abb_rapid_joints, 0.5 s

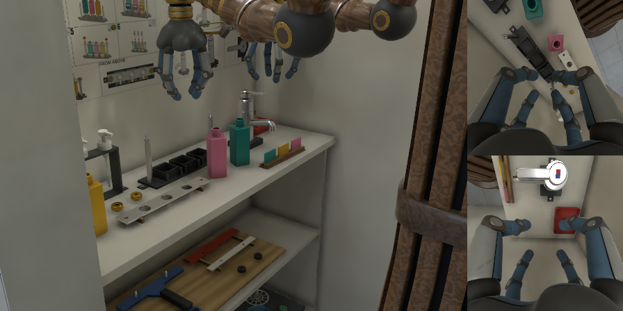R joints 32 12 -23 97 5 -108 33, 604 -354 1064, 0 0 -100, 76 -65 0, 85, tips 0 -52 179, 52 0 179, 0 52 179, -52 0 179. L joints -59 17 47 97 -13 -109 21, 590 46 1085, 0 0 -100, -98 -21 0, 46, tips 0 32 179, 33 0 179, 0 -33 179, -33 -1 179. Torso joints 715. Base. Camera -252 820 1354, 61 -70 -37, -75 -66 -1
T_ROB_R: MoveAbsJ [31.6,11.9,-23.1,96.8,4.6,-107.7,33.3], vmax, fine, tool0;
T_ROB_R: g_MoveTo 84.6;
T_ROB_R: Set_thumb [0.0,-52.2,178.7];
T_ROB_R: Set_index [52.0,0.0,179.0];
T_ROB_R: Set_middle [0.2,52.0,179.0];
T_ROB_R: Set_ring [-52.0,-0.1,178.8];
T_ROB_L: MoveAbsJ [-58.8,17.3,46.9,97.3,-13.1,-108.8,21.2], vmax, fine, tool0;
T_ROB_L: g_MoveTo 45.6;
T_ROB_L: Set_thumb [0.0,32.4,179.0];
T_ROB_L: Set_index [32.7,0.3,179.0];
T_ROB_L: Set_middle [0.1,-32.9,178.5];
T_ROB_L: Set_ring [-33.0,-0.5,178.7];
Set_torso [715.2];
Set_base [0.0,0.0,0.0];

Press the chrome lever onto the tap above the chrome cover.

Stop;
